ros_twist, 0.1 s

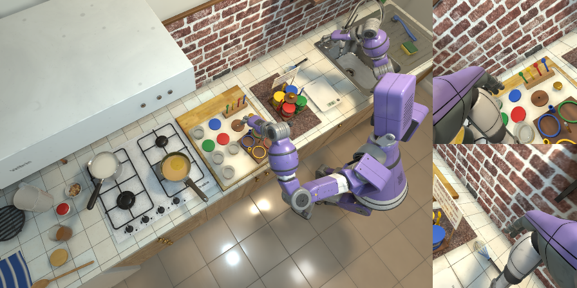R 539 -332 303, 7 2 -100, 98 17 7, 96, tips 15 -12 123, 24 105 124, 6 106 126, -10 40 66. L 538 330 303, 7 -1 -100, -98 17 -7, 96, tips 15 12 123, 21 -106 124, 3 -106 126, -12 -107 122. Base. Camera 306 865 1411, 26 -30 -92, -74 -67 1

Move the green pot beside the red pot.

right_twist: {linear: {x: 0.000, y: 0.000, z: 0.000}, angular: {x: 0.00, y: 0.00, z: 0.00}}
right_gripper: {position: 0.096}
right_thumb: {thumb_x: 0.000, thumb_y: 0.000, thumb_z: 0.000}
right_index: {index_x: 0.000, index_y: 0.000, index_z: 0.000}
right_middle: {middle_x: 0.000, middle_y: 0.000, middle_z: 0.000}
right_ring: {ring_x: 0.000, ring_y: 0.000, ring_z: 0.000}
left_twist: {linear: {x: 0.000, y: 0.000, z: 0.000}, angular: {x: 0.00, y: 0.00, z: 0.00}}
left_gripper: {position: 0.096}
left_thumb: {thumb_x: 0.000, thumb_y: 0.000, thumb_z: 0.000}
left_index: {index_x: 0.000, index_y: 0.000, index_z: 0.000}
left_middle: {middle_x: 0.000, middle_y: 0.000, middle_z: 0.000}
left_ring: {ring_x: 0.000, ring_y: 0.000, ring_z: 0.000}
cmd_vel: {linear: {x: 0.000, y: 0.030}, angular: {z: 0.00}}
